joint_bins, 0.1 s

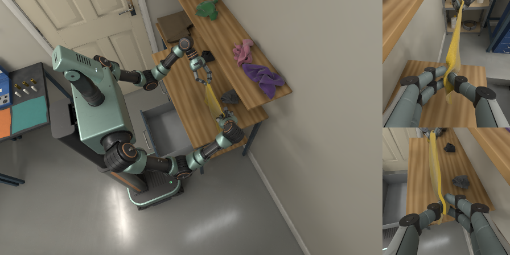R joints 34 10 97 59 -105 31, 580 -121 1137, 20 72 -66, 98 -15 14, 0, tips 0 -7 146, 12 5 147, -12 5 147. L joints 34 8 97 57 -105 31, 581 114 1137, 20 -72 -66, -98 -15 -14, 0, tips 0 10 146, 12 -7 147, -12 -5 147. Torso joints 807. Base. Camera 274 -607 2148, 11 43 -90, 93 -36 -6

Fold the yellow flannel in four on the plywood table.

128 128 128 128 128 128 0 128 128 128 128 128 128 128 128 128 128 128 128 128 128 128 0 128 128 128 128 128 128 128 128 128 128 128 128 128
